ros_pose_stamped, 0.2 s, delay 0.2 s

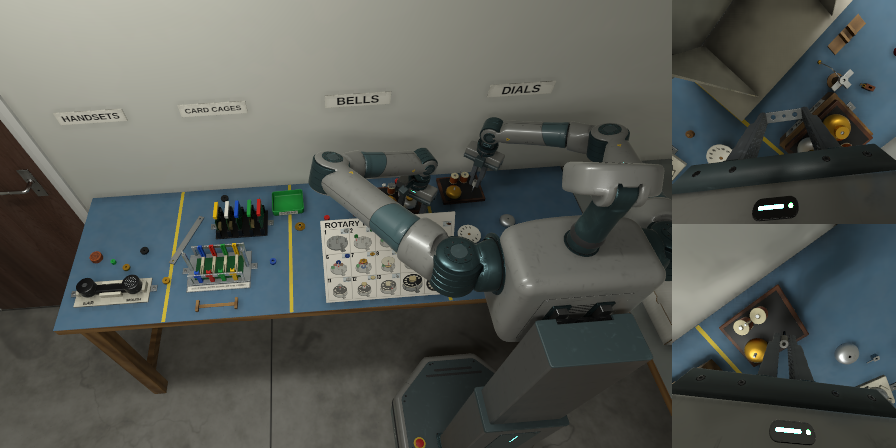R 678 -57 79, 0 0 -100, -65 -76 0, 15. L 513 225 108, -9 8 -99, 62 79 0, 65. Base. Camera -422 523 1421, 58 -3 -81, -7 -100 -2
right_pose: {position: {x: 0.6784, y: -0.0568, z: 0.0785}, orientation: {x: -0.939, y: 0.344, z: 0.002, w: 0.000}}
right_gripper: {position: 0.0147}
left_pose: {position: {x: 0.5127, y: 0.2252, z: 0.1080}, orientation: {x: -0.325, y: -0.944, z: -0.021, w: 0.057}}
left_gripper: {position: 0.0649}
base: {forward: 0.0000, left: 0.0000, turn_left: 0.000}

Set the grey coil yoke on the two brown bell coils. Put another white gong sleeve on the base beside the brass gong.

right_pose: {position: {x: 0.6783, y: -0.0570, z: 0.0733}, orientation: {x: -0.939, y: 0.345, z: 0.002, w: 0.001}}
right_gripper: {position: 0.0000}
left_pose: {position: {x: 0.5127, y: 0.2251, z: 0.1081}, orientation: {x: -0.325, y: -0.944, z: -0.021, w: 0.057}}
left_gripper: {position: 0.0549}
